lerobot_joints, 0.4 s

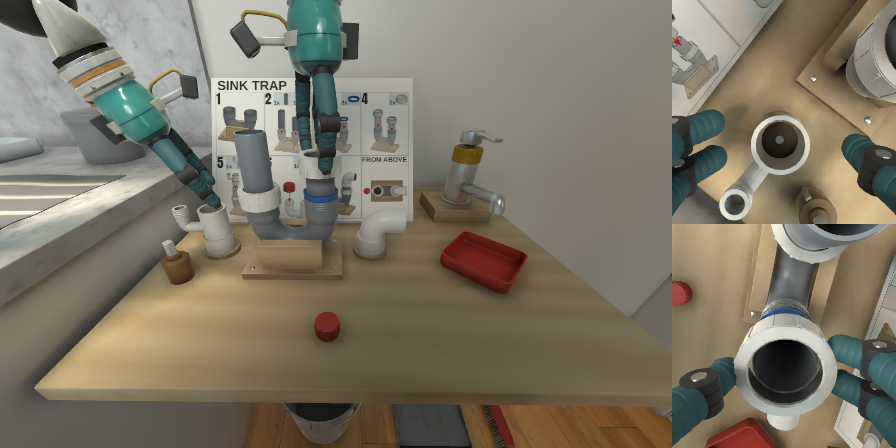R joints 97 24 -68 69 -93 94 -131, 512 25 177, 0 0 -100, 96 26 0, 49, tips 0 -34 145, 12 33 147, -12 33 146. L joints 71 66 -62 96 -90 62 -101, 537 203 117, 23 -34 -91, -82 -57 1, 68, tips 0 43 145, 12 -42 146, -12 -42 146. Torso joints 478. Base. Head 1 31. Camera 198 1 256, 86 1 -51, 1 -100 0
{"right_j1.pos": 97.1, "right_j2.pos": 23.6, "right_j3.pos": -68.0, "right_j4.pos": 68.7, "right_j5.pos": -92.6, "right_j6.pos": 94.4, "right_j7.pos": -130.7, "right_grip.pos": 39, "right_thumb_x.pos": 0.0, "right_thumb_y.pos": -33.7, "right_thumb_z.pos": 145.2, "right_index_x.pos": 11.5, "right_index_y.pos": 32.5, "right_index_z.pos": 146.6, "right_middle_x.pos": -11.5, "right_middle_y.pos": 33.2, "right_middle_z.pos": 146.4, "left_j1.pos": 70.8, "left_j2.pos": 66.0, "left_j3.pos": -61.7, "left_j4.pos": 96.4, "left_j5.pos": -90.2, "left_j6.pos": 62.1, "left_j7.pos": -101.4, "left_grip.pos": 54, "left_thumb_x.pos": 0.0, "left_thumb_y.pos": 42.9, "left_thumb_z.pos": 145.3, "left_index_x.pos": 11.5, "left_index_y.pos": -41.9, "left_index_z.pos": 146.5, "left_middle_x.pos": -11.5, "left_middle_y.pos": -41.6, "left_middle_z.pos": 146.4, "t1.pos": 478.2, "forward.pos": 0.0, "left.pos": 0.0, "turn_left.pos": 0.0, "pan.pos": 0.5, "tilt.pos": 30.6}

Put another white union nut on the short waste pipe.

{"right_j1.pos": 94.0, "right_j2.pos": 22.9, "right_j3.pos": -69.8, "right_j4.pos": 69.2, "right_j5.pos": -94.7, "right_j6.pos": 91.2, "right_j7.pos": -130.5, "right_grip.pos": 27, "right_thumb_x.pos": 0.0, "right_thumb_y.pos": -15.8, "right_thumb_z.pos": 141.2, "right_index_x.pos": 11.5, "right_index_y.pos": 19.1, "right_index_z.pos": 144.2, "right_middle_x.pos": -11.5, "right_middle_y.pos": 17.8, "right_middle_z.pos": 143.4, "left_j1.pos": 70.8, "left_j2.pos": 66.0, "left_j3.pos": -61.7, "left_j4.pos": 96.5, "left_j5.pos": -90.2, "left_j6.pos": 62.1, "left_j7.pos": -101.3, "left_grip.pos": 54, "left_thumb_x.pos": 0.0, "left_thumb_y.pos": 42.8, "left_thumb_z.pos": 145.3, "left_index_x.pos": 11.5, "left_index_y.pos": -41.4, "left_index_z.pos": 146.5, "left_middle_x.pos": -11.5, "left_middle_y.pos": -41.6, "left_middle_z.pos": 146.4, "t1.pos": 478.2, "forward.pos": 0.0, "left.pos": -0.2, "turn_left.pos": 0.0, "pan.pos": 0.5, "tilt.pos": 30.6}
